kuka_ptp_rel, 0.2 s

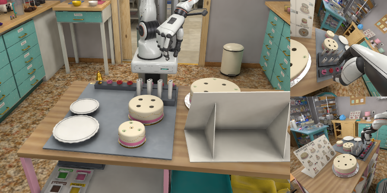R joints -36 -9 120 -63 77 70, 485 153 198, 1 -2 -100, 78 -63 2, 22, tips 22 35 176, 22 95 178, 9 62 105, -14 57 94, -30 55 85. Torso joints 460. Base. Camera 1763 182 694, -86 -11 -50, -12 99 -2

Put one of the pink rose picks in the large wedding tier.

PTP_REL {A1 -1.13, A2 0.86, A3 -0.56, A4 -0.43, A5 0.94, A6 1.19}
GRIP(23.4)
SET_thumb({thumb_x -1.0, thumb_y -1.1, thumb_z 0.2})
SET_index({index_x -1.0, index_y 3.3, index_z 0.2})
